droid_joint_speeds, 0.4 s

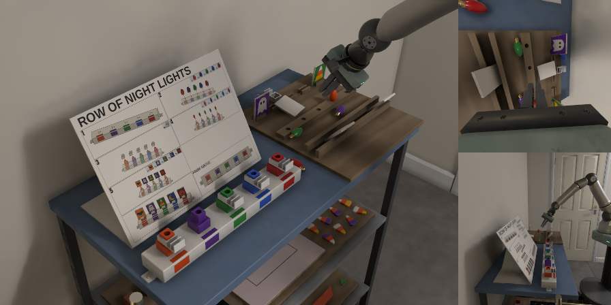R joints 14 29 -6 105 -4 16 -76, 621 -212 990, 46 -23 -86, 75 -41 52, 4. Torso joints 537. Base. Camera 493 1015 1703, 24 -76 -61, -95 -30 0

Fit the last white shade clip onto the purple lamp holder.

[-0.07, 0.26, -0.19, -0.52, 0.38, 0.41, 0.71, 0.84, 0.000, 0.000, 0.000, 0.000]
